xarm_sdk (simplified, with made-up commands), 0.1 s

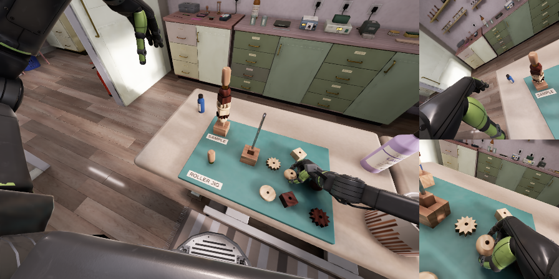R 440 -285 40, 9 36 -93, 97 -24 0, 30, tips 15 15 124, 15 76 125, 6 43 74, -10 40 66, -21 39 59. L 533 247 456, 0 0 -100, -100 0 0, 96, tips 15 12 123, 21 -106 124, 4 -106 125, -13 -107 122, -28 -104 102. Camera 98 11 630, 62 10 -77, 16 -99 0
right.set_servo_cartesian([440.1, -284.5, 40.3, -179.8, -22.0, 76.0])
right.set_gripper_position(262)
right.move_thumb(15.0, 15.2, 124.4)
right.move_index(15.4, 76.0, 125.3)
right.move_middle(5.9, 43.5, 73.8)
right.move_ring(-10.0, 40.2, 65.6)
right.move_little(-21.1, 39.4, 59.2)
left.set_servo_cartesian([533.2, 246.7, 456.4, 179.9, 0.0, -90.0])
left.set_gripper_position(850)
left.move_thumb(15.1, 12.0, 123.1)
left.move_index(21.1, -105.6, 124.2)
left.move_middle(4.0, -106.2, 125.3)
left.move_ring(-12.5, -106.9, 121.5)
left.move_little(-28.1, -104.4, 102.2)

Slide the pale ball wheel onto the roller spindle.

right.set_servo_cartesian([440.1, -284.7, 40.3, -179.8, -22.0, 76.0])
right.set_gripper_position(118)
right.move_thumb(16.0, 36.2, 120.4)
right.move_index(17.4, 55.0, 120.3)
right.move_middle(5.9, 43.5, 71.0)
right.move_ring(-10.0, 40.3, 62.8)
right.move_little(-21.0, 39.4, 56.5)
left.set_servo_cartesian([533.2, 246.4, 456.4, 179.9, -0.1, -90.0])
